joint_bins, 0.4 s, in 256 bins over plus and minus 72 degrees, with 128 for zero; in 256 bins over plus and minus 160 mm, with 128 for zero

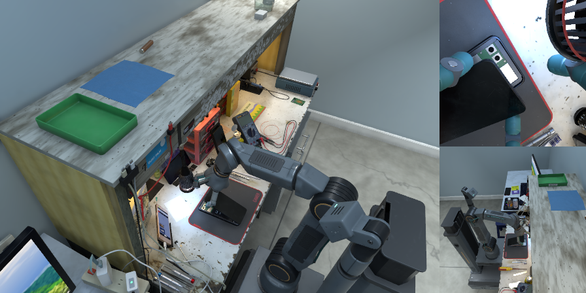R joints 8 -13 112 -17 75 29, 399 -33 822, 32 1 -95, 49 -86 15, 81, tips 0 -50 147, 39 23 146, -43 25 147. Torso joints 115. Camera 93 568 1689, 30 -67 -68, -89 -45 4

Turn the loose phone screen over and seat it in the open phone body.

128 130 131 130 122 130 118 128 128 128 128 128 128 128 128 128 128
